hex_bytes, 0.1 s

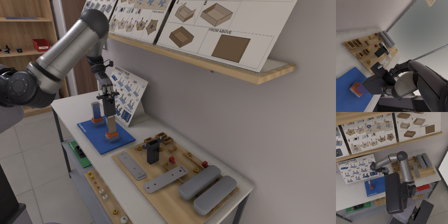R -265 387 856, -2 100 2, 64 3 -77, 23, tips 13 19 104, 19 55 105, 6 55 105, -8 36 47. Base. Camera 655, 3 47 88, 100 -5 0

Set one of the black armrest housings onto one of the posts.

8037FE824800800800E50800800800800800800800800800800800800800800800
